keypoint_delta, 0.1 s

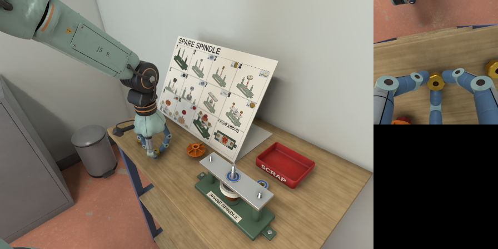R -137 463 500, -1 100 -1, 1 1 100, 21, tips 0 -19 145, 17 9 145, -16 9 145. Base. Camera 486, -5 59 80, 100 9 0

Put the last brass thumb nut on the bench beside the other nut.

R500505498500500517500500488t500509496i488492494m510493495 B500500500
